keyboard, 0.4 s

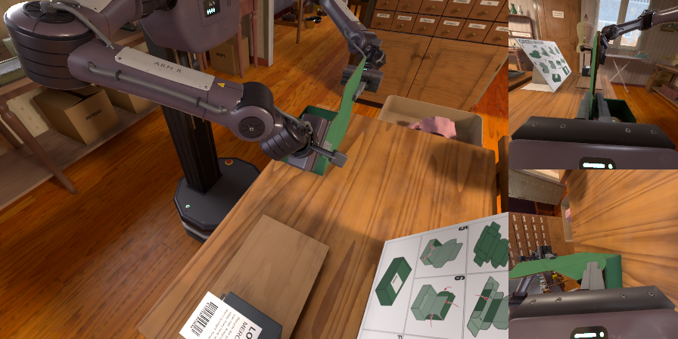R 157 407 467, 57 60 56, -31 79 -53, 0. L 266 384 662, -52 8 -85, -85 -1 53, 10. Base. Camera 1324, -3 72 70, 100 4 0

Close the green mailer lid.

R> a12 r6 w45 L> s1 x10
